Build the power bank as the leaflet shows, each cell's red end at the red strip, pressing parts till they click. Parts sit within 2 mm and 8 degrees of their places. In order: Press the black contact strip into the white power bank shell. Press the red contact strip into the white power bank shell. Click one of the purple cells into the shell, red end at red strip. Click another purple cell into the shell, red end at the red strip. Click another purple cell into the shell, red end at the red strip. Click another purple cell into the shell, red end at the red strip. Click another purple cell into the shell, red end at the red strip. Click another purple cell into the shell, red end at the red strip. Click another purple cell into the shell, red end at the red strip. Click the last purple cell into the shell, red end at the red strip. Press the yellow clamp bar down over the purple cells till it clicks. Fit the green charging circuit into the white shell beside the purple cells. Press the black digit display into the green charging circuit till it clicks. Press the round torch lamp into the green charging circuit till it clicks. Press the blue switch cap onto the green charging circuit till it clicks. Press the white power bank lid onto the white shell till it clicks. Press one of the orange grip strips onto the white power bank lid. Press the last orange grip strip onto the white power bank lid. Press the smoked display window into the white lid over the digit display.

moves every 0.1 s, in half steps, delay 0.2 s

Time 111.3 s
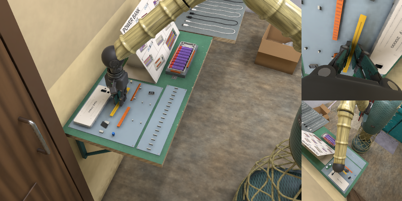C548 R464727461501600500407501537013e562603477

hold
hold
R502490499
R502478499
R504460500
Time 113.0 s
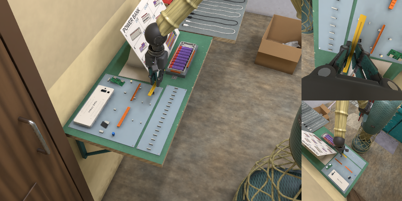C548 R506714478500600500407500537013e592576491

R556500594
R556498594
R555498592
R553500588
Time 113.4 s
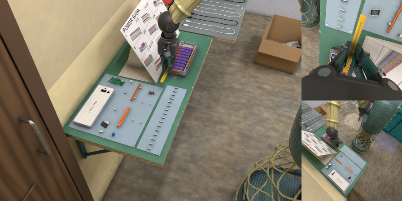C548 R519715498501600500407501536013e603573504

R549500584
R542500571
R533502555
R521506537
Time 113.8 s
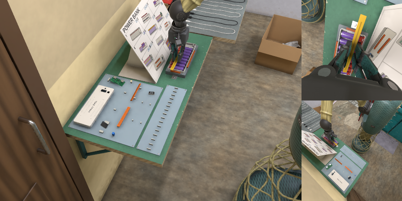C548 R530715517501600499407501536013e614572516

R514508523
R506506510
hold
hold
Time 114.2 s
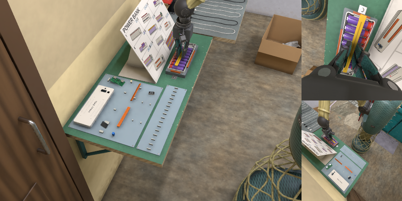C548 R535716524501600500407501536013e619572521

hold
hold
R500504500500498500500
R500510500
R499512498
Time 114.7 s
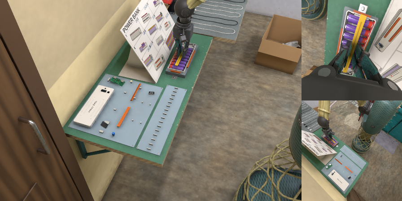C548 R535716524501600500407501536013e619572521

R499512498
R500508500
R500504500
R500502500
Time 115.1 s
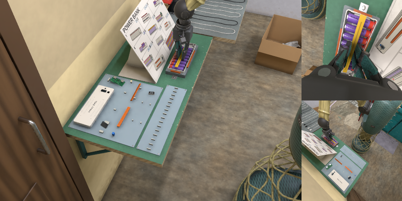C548 R535719524501600500407501535013e617574521

R499500498499500503510
R499500498498500501507
R502500499500500500500
hold
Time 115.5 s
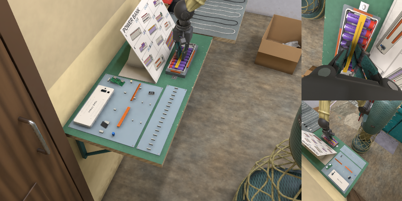C548 R535720524501600500407501535019e617574522

hold
hold
R500492500
R500484500500500500480
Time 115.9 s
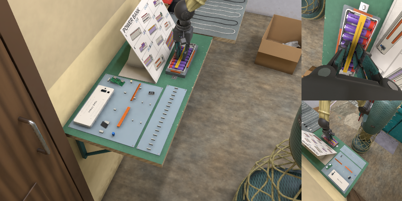C548 R535720524501600500407501535020e617574522

hold
hold
hold
hold
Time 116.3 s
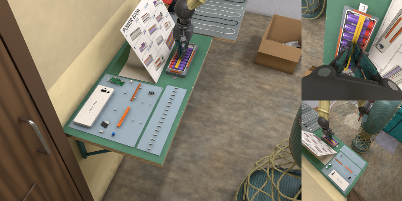C548 R535718525501600499407501535000e618573522

R499504498
R499508498
R500512500
R500514500
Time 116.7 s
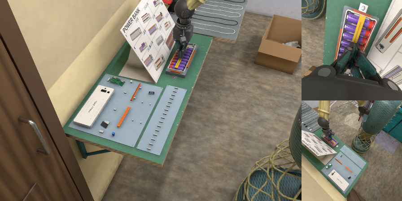C548 R535718524501600499407501535000e618573522

R502516499
R500520500
hold
R500520500499500498500
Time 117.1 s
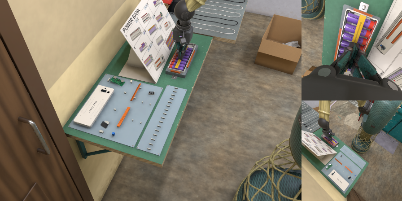C548 R535720524501600500407501535000e617574522

hold
hold
R500502500
R498486496
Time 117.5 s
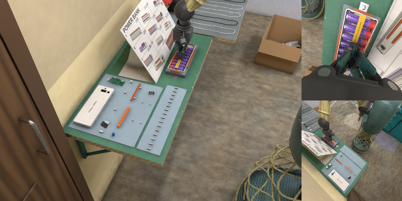C548 R535720524501600500407501535000e616574522

R494476481
R486476460501500502540
R475486439501502502540
R466496423501502502540
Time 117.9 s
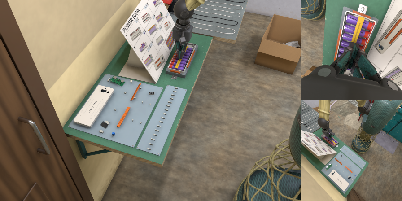C548 R534717523501600499406501535000e618573521

R464500413501502502540
R464500407502502504525
R461498404502502506500
R461498404
